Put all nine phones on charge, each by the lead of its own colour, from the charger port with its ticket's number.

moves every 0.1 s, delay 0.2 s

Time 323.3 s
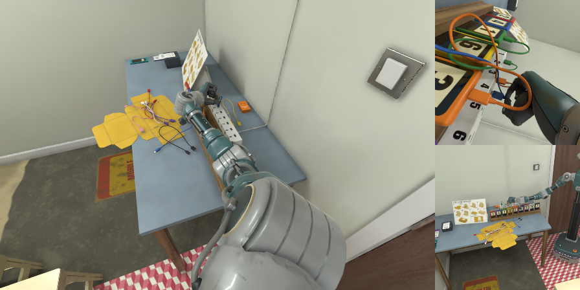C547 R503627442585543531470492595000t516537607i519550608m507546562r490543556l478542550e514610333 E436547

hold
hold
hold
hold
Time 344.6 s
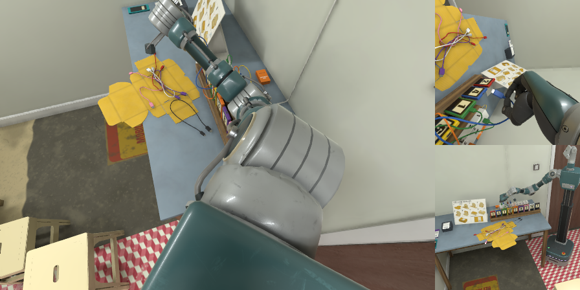C562 R480617426559574532452500588000t517538607i519551608m507545563r490543556l478542551e522604338 E437562

R509512517511508476500
R508516512508506480500
R507519507505504487500
R506518503503503493500t503516490i503485489
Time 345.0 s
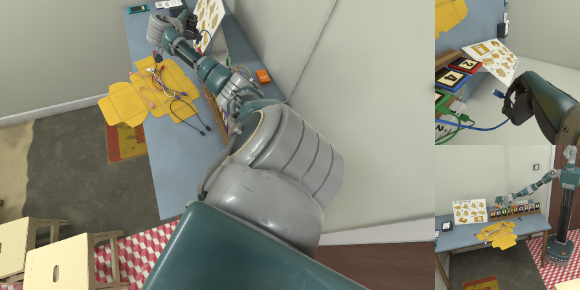C562 R486620437584544532464500593000t517538607i519551608m507545563r490543556l478542551e513600340 E437562

R504511500t502512493i502489492r500501499
Rt502509495i502492494
R501499498
hold
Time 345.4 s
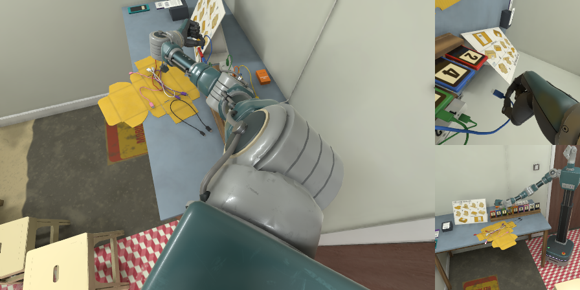C562 R488626439589534530468500595000t517538607i520551608m507545563r490543556l478542551e510600340 E437562

hold
hold
hold
R500498497
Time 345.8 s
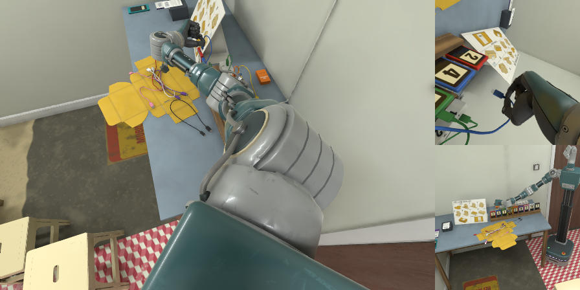C562 R488626439589534530468500595000t517538607i519551608m507545563r490543556l478542551e509600340 E437562

hold
hold
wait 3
Re499503502
R501498498e500506502
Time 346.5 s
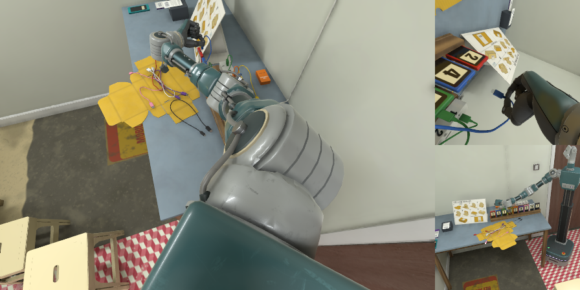C562 R488626439589534530468500595000t517538607i519551608m507545563r490543556l478542551e510600340 E437562

Re501509503
R501497499e501510503
Re501512503
Re501513504
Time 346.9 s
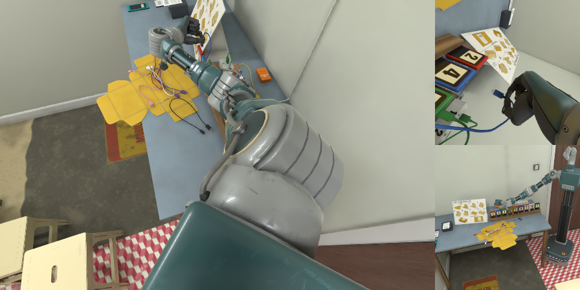C562 R488621439589534530468500595000t517538607i519551608m507545563r490543556l478542551e511600341 E437562

Re501514504
Re501515504
Re500515504
Re500515504
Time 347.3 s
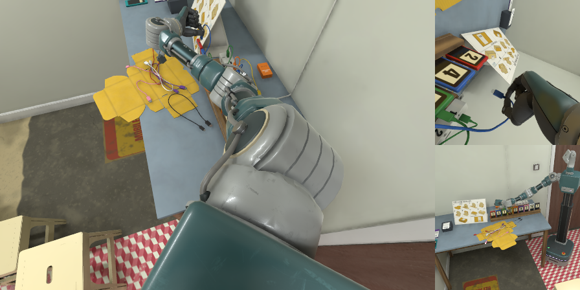C562 R488614439589534530468500595000t517538607i519551608m507545563r490543556l478542551e512597342 E437562

Re500515504
Re499515504
Re499515504
Re499514504
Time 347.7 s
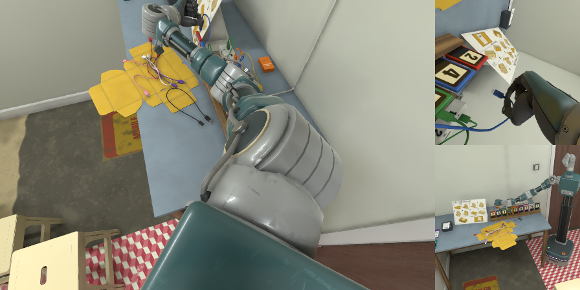C562 R488604439589535530468500595000t517538607i519551608m507545563r490543556l478542551e512595344 E437562

Re498513504
Re498511503
Re498509503
Re498508503
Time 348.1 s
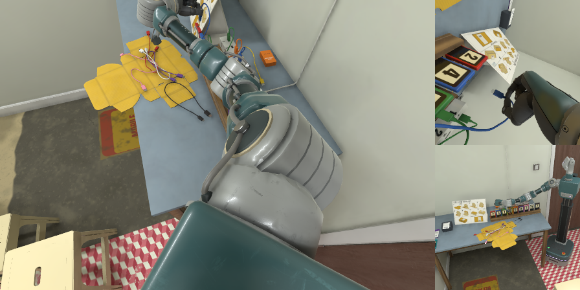C562 R488596439589535530468500595000t517538607i519551608m507545563r490543556l478542551e512593345 E437562

R500500498
Re498504501
hold
hold
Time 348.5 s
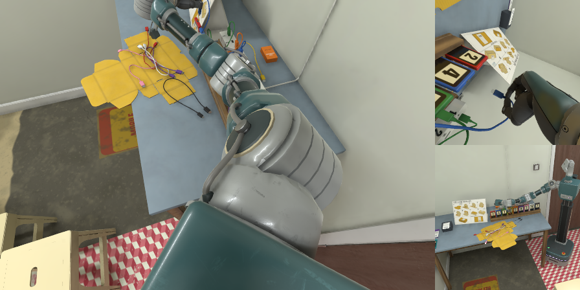C562 R488592439589535530468500595000t517538607i519551608m507545563r490543556l478542551e512591346 E437562

R501499499
hold
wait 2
R500505499503502492500
R500513499506504485500
